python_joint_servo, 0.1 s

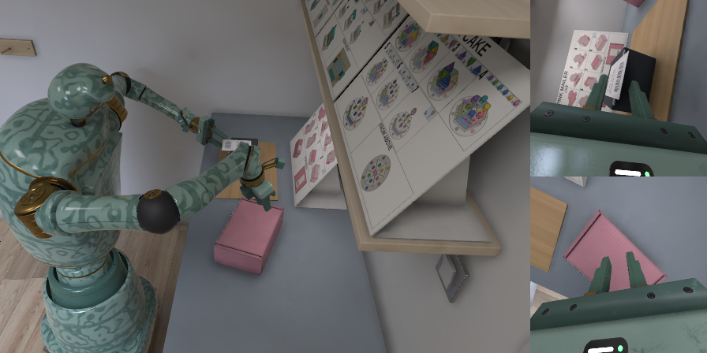R joints 121 19 -105 79 123 -79 44, 631 -49 178, 27 20 -94, 60 -80 1, 26. L joints 129 106 -146 107 5 37 -43, 473 413 85, 80 -58 -13, -17 -2 -98, 36. Torso joints 224. Base. Camera 584 -935 993, 4 78 -62, 100 0 6
right.servo_j([2.119, 0.333, -1.825, 1.383, 2.149, -1.380, 0.776])
right.gripper.move(0.026)
left.servo_j([2.251, 1.849, -2.542, 1.875, 0.094, 0.643, -0.751])
left.gripper.move(0.036)
torso.move(0.224)
base.move(0.000, 0.000, 0.000)

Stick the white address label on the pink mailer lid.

right.servo_j([2.119, 0.340, -1.824, 1.393, 2.138, -1.370, 0.778])
left.servo_j([2.212, 1.834, -2.510, 1.880, 0.129, 0.641, -0.774])
